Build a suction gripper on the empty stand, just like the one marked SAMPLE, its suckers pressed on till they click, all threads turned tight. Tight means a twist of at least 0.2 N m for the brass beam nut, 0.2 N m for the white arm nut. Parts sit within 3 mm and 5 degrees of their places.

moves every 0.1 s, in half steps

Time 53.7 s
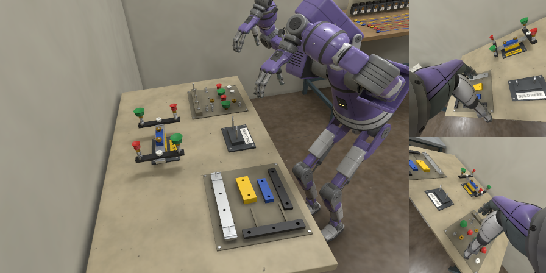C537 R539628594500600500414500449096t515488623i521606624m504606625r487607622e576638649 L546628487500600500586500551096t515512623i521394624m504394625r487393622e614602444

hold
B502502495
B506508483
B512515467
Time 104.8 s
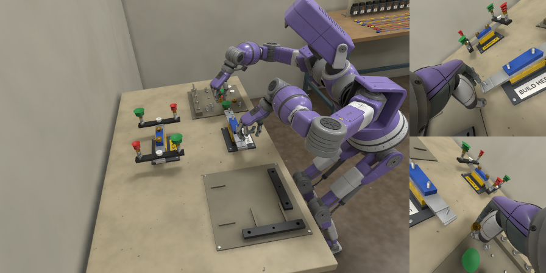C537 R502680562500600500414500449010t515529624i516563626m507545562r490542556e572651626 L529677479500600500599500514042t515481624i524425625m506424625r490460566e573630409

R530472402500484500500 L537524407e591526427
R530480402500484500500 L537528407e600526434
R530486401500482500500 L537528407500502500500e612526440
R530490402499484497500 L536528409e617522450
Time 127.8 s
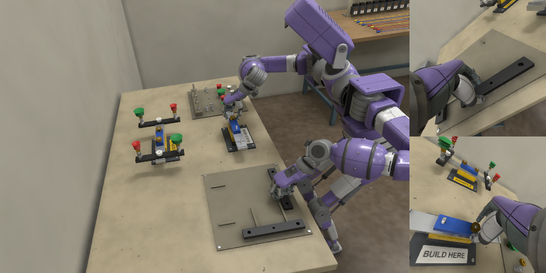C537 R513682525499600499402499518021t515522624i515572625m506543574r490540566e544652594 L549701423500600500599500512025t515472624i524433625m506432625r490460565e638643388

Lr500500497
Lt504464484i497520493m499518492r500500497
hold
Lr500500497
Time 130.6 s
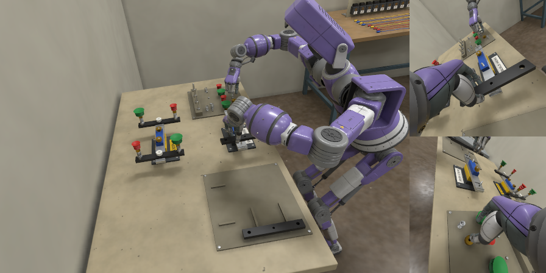C537 R520691592501600500455500411021t515522624i515572625m506543574r490540566e598641637 L512676479500600500522500403024t514472624i525433625m506433625r490457556e571637410

R505532525502484501500 L484514522499516502500
R503518511 L492508510500508500500t504466485i497517494
R499506502
Lt504467486m499517493
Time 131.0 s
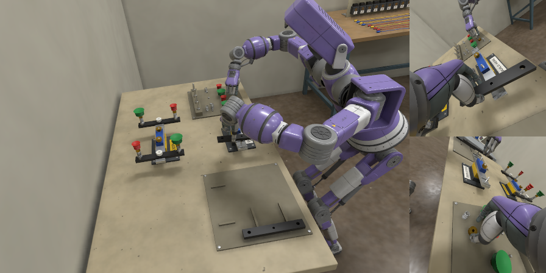C537 R521695595500600500461500408021t515522624i515572625m506543574r490540566e598641637 L510678482500600500514500401024t514472624i525433625m507433625r490457556e568638414

hold
hold
L498500499503496499500
L498502499503494497500t505467486
L498502499504494495500
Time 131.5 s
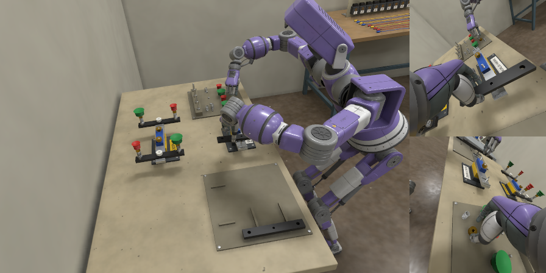C537 R521695595501600500461501408021t515522624i515572625m506543574r490540566e598641637 L510678482501600501516501401024t514472624i524433625m507432625r490457556e568639413

L498502499501494496500
L498504499501496498500
L500508500
L500510500
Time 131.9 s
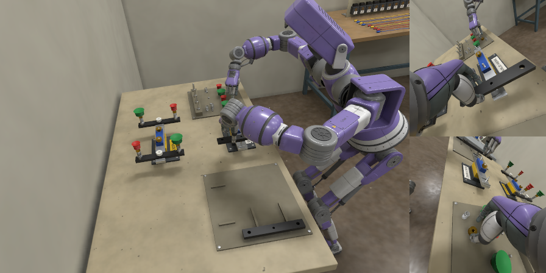C537 R521695595500600500461501408021t515522624i515572625m506543574r490540566e598641637 L509679482503600502519501402024t515472624i524433625m507433625r490457556e568639413

L502512501
L502512501
L500512500
L500510500
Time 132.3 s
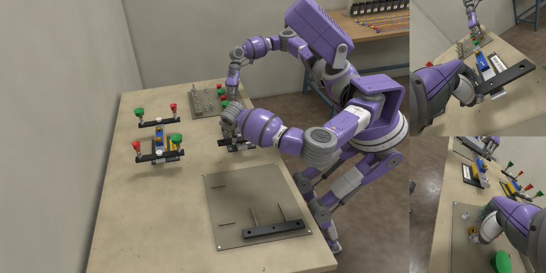C537 R521695595500600500461501408021t515522624i515572625m506543574r490540566e598641637 L509682482503600502519501402024t515472624i524433625m507433625r490457556e568641413

L500510500
L500512500
L500512500
L500510500
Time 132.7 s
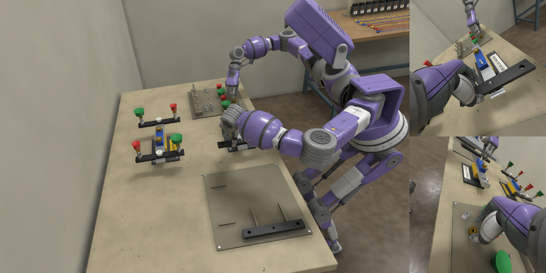C537 R521695595500600500461501408021t515522624i515572625m506543574r490540566e598641637 L509684482503600502519501402024t515472624i524433625m507433625r490457556e568642413

L500510500
L500510500
L500508500t506467486
hold
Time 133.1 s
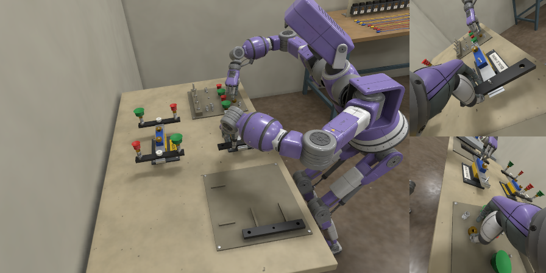C537 R521695595500600500461501408021t515522624i515572625m506543574r490540566e598641637 L509686482503600502519501402024t515472624i524433625m507433625r490457556e568643413

hold
Lt504473490i498514496m499514495
Lt501489497i499505498m500505498
Lt500501500i500499500m500499500
Lt500501500i500499500m500499500
Lt500501500i500498500m500498500
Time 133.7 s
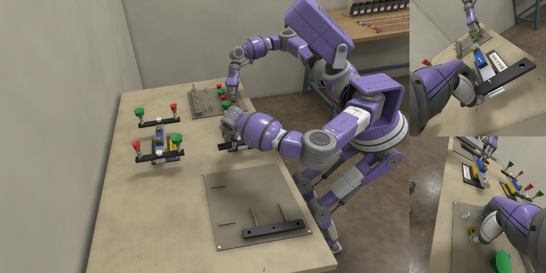C537 R521695595500600500461501408021t515522624i515572625m506543574r490540566e598641637 L509686482503600502519501402028t515474624i525432625m507431625r490457556e568643413

Lt500502500i500498500m500498500
Lt500505500i500495500m500495500r500500501
Lt501509500i500493500m500493500r500501505
Lt500507500i499495500m500495500r500503506
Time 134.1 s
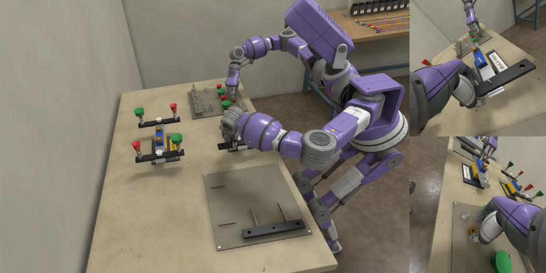C537 R521695595500600500461501408021t515522624i515572625m506543574r490540566e598641637 L509687482503600502519501402040t515480624i525426625m507425625r490458558e568643413

Lt500504500m500498500r500503507
Lr500501505
Lr500500504
Lt500499500
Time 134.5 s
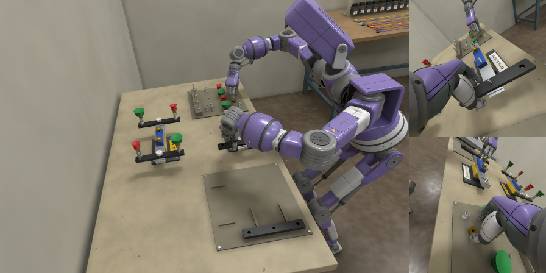C537 R521695595500600500461501408021t515522624i515572625m506543574r490540566e598641637 L509687482503600502519501402043t515482624i524425625m507424625r490460565e568643413

hold
Lr500500501
R500502500
R497514503
R494530504500498500500
R495532503
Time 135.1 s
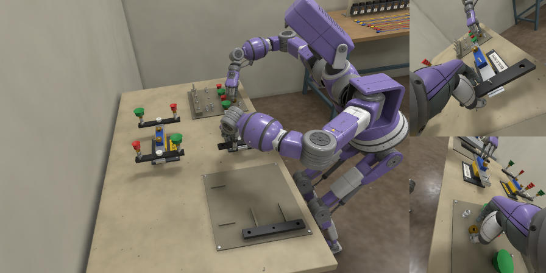C537 R520698595500600500462500408021t515522624i515572625m506543574r490540566e597642637 L509686482503600502519501402042t515482624i524425625m507424625r490460566e568643413

R497526501
R500514500
hold
hold
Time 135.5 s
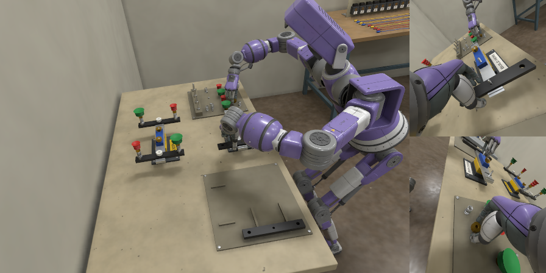C537 R520701596500600500462500408021t515522624i515572625m506543574r490540566e596643637 L509686482503600502519501402042t515482624i524425625m507424625r490460566e568643413

Rt500502500i500498500
Rt500504500i500495500
Rt500504500
Rt500504500i500495500
Rt500504500i500495500
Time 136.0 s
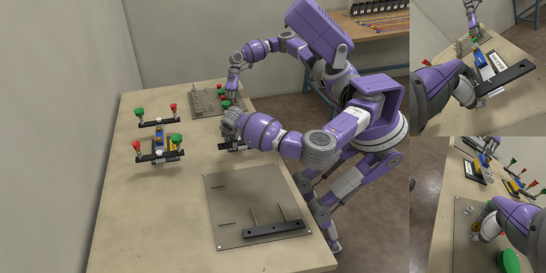C537 R520701596500600500462500408014t515526624i515567626m506543574r490540566e596643637 L509686482503600502519501402042t515482624i524425625m507424625r490460566e568643413

Ri500495500
R500502500t500504500i500494500
Rt499500500i500498499
Rt500506499i501493498m500500499
Rt501513496i502487495m500500497r500500497
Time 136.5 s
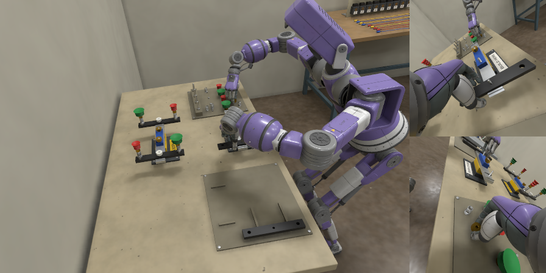C537 R520701596500600500462500408011t515527624i515564625m506543574r490540566e596643637 L509686482503600502519501402042t515482624i524425625m507424625r490460566e568643413

Rt502518495i502483495
Ri502484495m500500497r500500497
Ri502484495m500500497r500500497
Rm500500497
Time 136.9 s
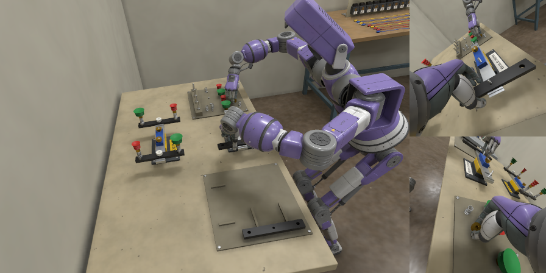C537 R520702596500600500462500408010t515529624i515563625m506544570r490540562e596643637 L509686482503600502519501402042t515482624i524425625m507424625r490460566e568643413

Rm500500497r500500497
R500498500 L500498500
R499480496m500500497r500501497 L500480500
R499456489 L502460494e503476497
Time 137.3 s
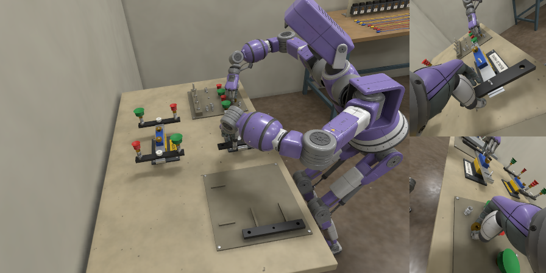C537 R520700595501600500462500408010t515529624i515563625m506544567r490540559e596642637 L509685482503600502519501402042t515482624i524425625m507424625r490460566e568643413

R498444461 L507464465e519480481
R497442432500502500500m500500497r500501498 L513480427500502500500e537492464
R496450410 L516498400500502500500e546502456
R496458404500502500500 L516508394
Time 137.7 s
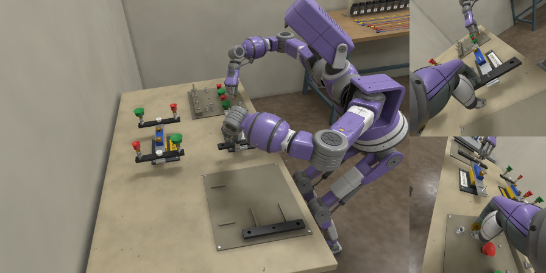C537 R519688582500600501461501408010t515529624i515563625m506544564r490542556e592643636 L512680469502600502518501402042t515482624i524425625m507424625r490460566e575640406

R494466401498504499500m500501499r500502499e451512484 L518514394500502500500
R495470399e442510477 L518514392
R496470398499502502500e441512474 L518516392497502501500
R496470398499502502500e431510465 L518518392
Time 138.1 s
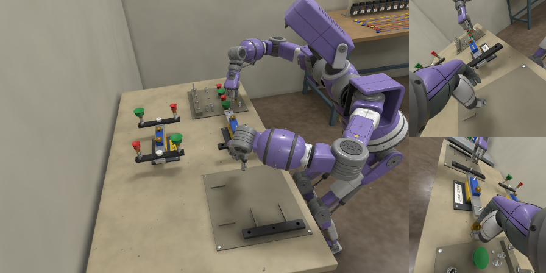C537 R518681561500600500459500409010t515529624i515563625m506545563r490543555e580646631 L515683445501600502517501401042t515482624i524425625m507424625r490460566e585642399

R497474400498504499500e431506461 L520516395498502499500
R495476399 L520516393498502499500
R496478398500502500500 L518514392
R496482396500502500500 L518516392499502502500
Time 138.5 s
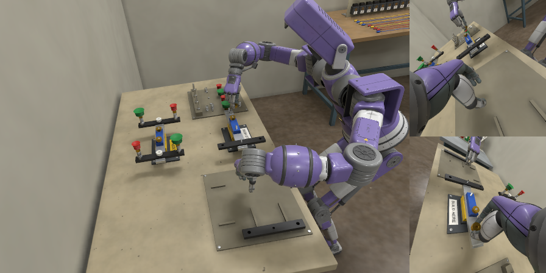C537 R517676539501600500457500410010t515529624i515563625m506545563r490543555e564647621 L519686422501600501516501401042t515482624i524425625m507424625r490460566e592644395

R496488396499504502500 L518516394e510496495
R496494398 L517516396498502499500
R495498399498502499500 L517516396
R496500402498502499500 L516518400498502499500
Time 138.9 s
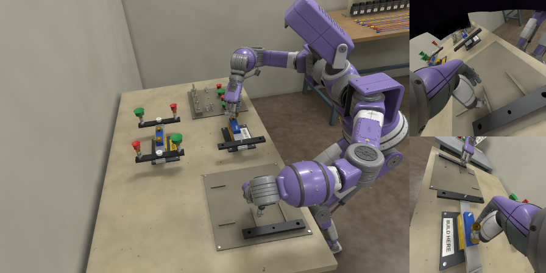C537 R516674516501600500455500410010t515529624i515563625m506545563r490543555e549648605 L523690399500600501515501401042t515482624i524425625m507424625r490460566e592644395

R498506428499502502500e465496440 L512520426497502501500
R498512455499502502500e481498467 L509524454
R499510479 L505518478
hold
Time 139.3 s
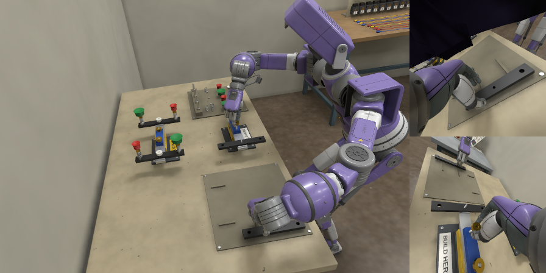C537 R515676505500600500454500411010t515529624i515563625m506545563r490543555e544648596 L525694387499600501514501401042t515482624i524425625m507424625r490460566e588645397

hold
hold
hold
R501500503
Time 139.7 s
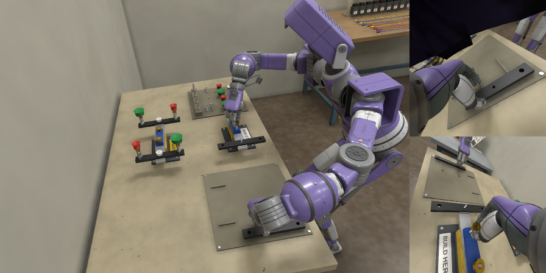C537 R515676505500600500454500411010t515529624i515563625m506545563r490543555e544648596 L525694387500600500514500401042t515482624i524425625m507424625r490460566e588645397

R501502503
R501506503502500501500
R501510503
R500510500
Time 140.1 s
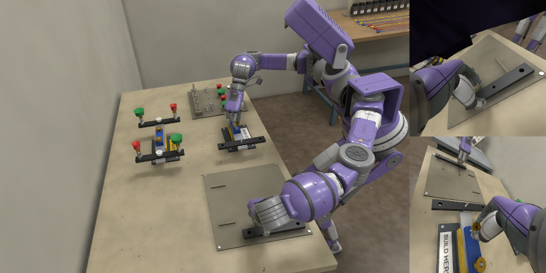C537 R516678505500600501454500411010t515529624i515563625m506545563r490543555e544648597 L525694387500600500514500401042t515482624i524425625m507424625r490460566e588645397

R500512500
R500512500
R500512500
R500510500
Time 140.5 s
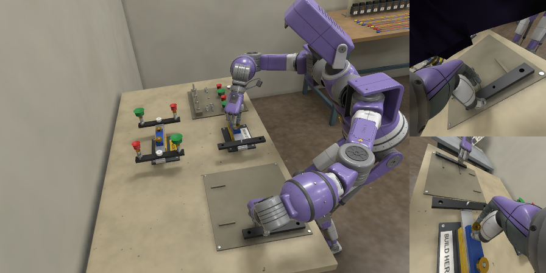C537 R516680505500600501454500411010t515529624i515563625m506545563r490543555e545650597 L525694387500600500514500401042t515482624i524425625m507424625r490460566e588645397

R500508500
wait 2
Rt501513496i502488496
Rt500504499i500496499
Rt500499500i500501500
Rt500499500i500501500
Rt500498500i500502500
Rt500498500i500502500
Rt500496500i500505500m500500502r500499502
